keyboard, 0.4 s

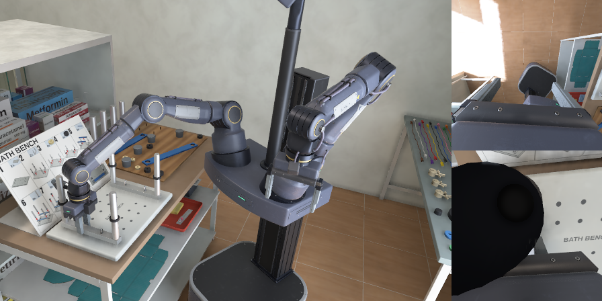R -414 855 967, 0 100 0, 33 0 94, 24. L 215 553 781, 0 100 0, -91 0 42, 110. Base. Camera 1618, 4 47 88, 100 -8 0

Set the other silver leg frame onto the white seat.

R> f3 x24
